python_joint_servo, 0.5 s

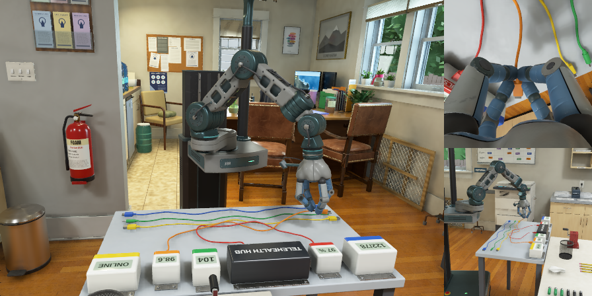R joints 45 -77 36 98 1 38 -51, 565 117 87, 13 6 -99, 12 99 8, 14, tips 0 -12 154, 10 0 153, 0 21 158, -21 0 158. Torso joints 575. Base. Camera 1267 -503 509, -89 37 -26, 38 92 3
arm.servo_j([0.785, -1.341, 0.629, 1.702, 0.019, 0.666, -0.897])
arm.gripper.move(0.014)
arm.move_thumb(0.000, -0.012, 0.154)
arm.move_index(0.010, 0.000, 0.153)
arm.move_middle(0.000, 0.021, 0.158)
arm.move_ring(-0.021, 0.000, 0.158)
torso.move(0.575)
base.move(0.000, 0.000, 0.000)

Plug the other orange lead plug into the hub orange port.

arm.servo_j([0.860, -1.436, 0.490, 1.857, 0.079, 0.581, -0.546])
arm.gripper.move(0.003)
arm.move_thumb(0.000, -0.013, 0.154)
arm.move_index(0.011, 0.000, 0.152)
arm.move_middle(0.000, 0.010, 0.152)
arm.move_ring(-0.010, 0.000, 0.152)
